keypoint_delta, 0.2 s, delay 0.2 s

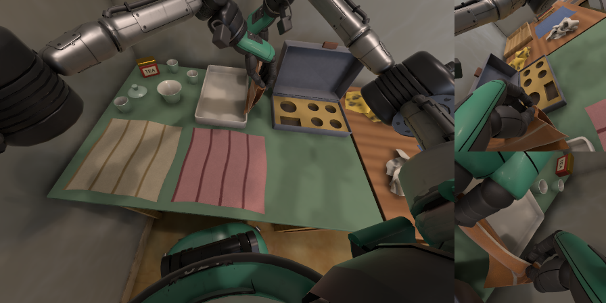R 129 279 572, 40 83 39, -92 34 20, 0, tips 14 51 120, 24 55 126, 4 58 127, -13 49 122, -28 51 109. L 107 281 385, 17 99 -1, -98 17 -5, 0, tips 19 -59 117, 21 -68 125, 4 -55 124, -12 -54 120, -28 -61 109. Base. Head -15 47. Camera 421, 5 87 50, 100 -6 0

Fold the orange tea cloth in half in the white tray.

R511505500500499499500499499t506523485i496480490m501485493r500500500l500501500 L511504498500499499500499500t500485490i499517494m500509496r500500500l500500500 B500500500
